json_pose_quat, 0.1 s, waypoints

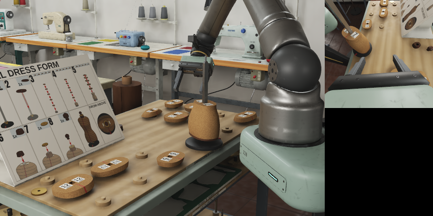R 138 -477 152, 46 55 -70, 77 -64 0, 82. Base. Camera 580 881 492, -24 -93 -27, -97 25 -1
{"arm": {"position": [0.138, -0.477, 0.152], "rotation": [0.163, -0.835, -0.392, -0.350], "gripper": 0.082}, "base": [0.000, 0.000, 0.000]}

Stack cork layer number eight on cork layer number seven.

{"arm": {"position": [0.135, -0.546, 0.140], "rotation": [0.067, -0.908, -0.168, -0.377], "gripper": 0.093}}
